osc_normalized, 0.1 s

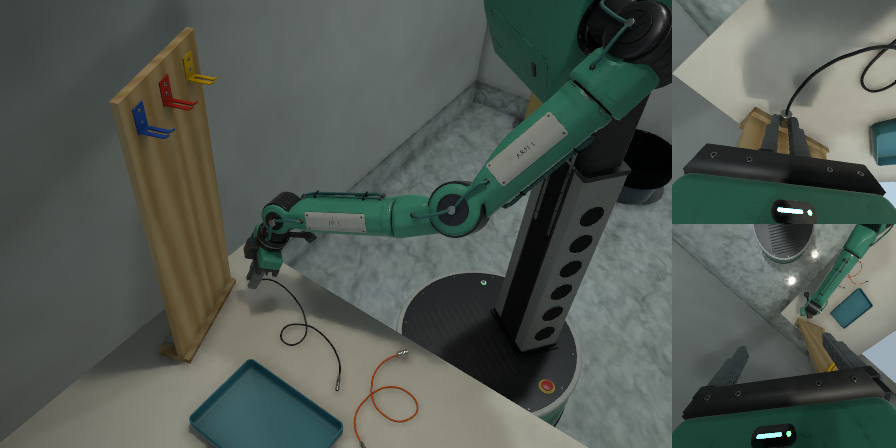R 588 -105 723, 0 0 -100, 0 100 0, 110. L 718 37 64, 37 -3 -93, 7 100 0, 14. Camera 827 993 1163, -22 -68 -70, -96 29 2

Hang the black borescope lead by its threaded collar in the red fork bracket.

[-0.001, 0.003, 0.000, 0.000, 0.000, 0.000, -1.00, 0.008, 0.021, 0.144, -0.037, -0.073, -0.041, 1.00]
